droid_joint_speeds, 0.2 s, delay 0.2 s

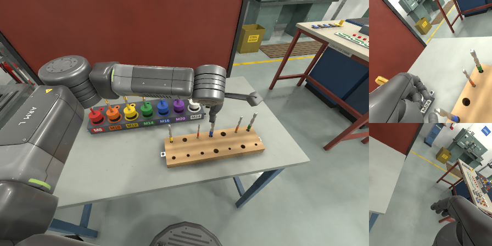R joints -39 87 91 103 92 -102 10, 327 -509 354, 0 0 -100, 100 0 0, 96, tips 15 -12 123, 21 106 124, 4 106 125, -13 107 122, -28 104 102. L joints 94 20 -89 108 53 -84 81, 478 -19 148, 4 -1 -100, -99 14 -4, 14, tips 18 -26 106, 17 -68 108, 7 -44 74, -10 -40 66, -21 -39 59. Torso joints 291. Base. Head 11 46. Camera 90 12 530, 65 13 -75, 18 -98 -1

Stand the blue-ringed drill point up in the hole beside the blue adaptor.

[0.00, 0.00, 0.00, 0.00, 0.00, 0.00, 0.00, 0.00, 0.000, 0.000, 0.000, 0.000, 0.000, 0.000, 0.000, 0.000, 0.000, 0.000, 0.000, 0.000, 0.000, 0.000, 0.000, -0.09, 0.02, -0.07, 0.05, -0.15, 0.06, 0.03, 0.85, 0.000, 0.000, 0.000, 0.000, 0.000, 0.000, 0.000, 0.000, 0.000, 0.000, 0.000, 0.000, 0.000, 0.000, 0.000, 0.000, 0.000, 0.000, 0.00, 0.00, 0.00]
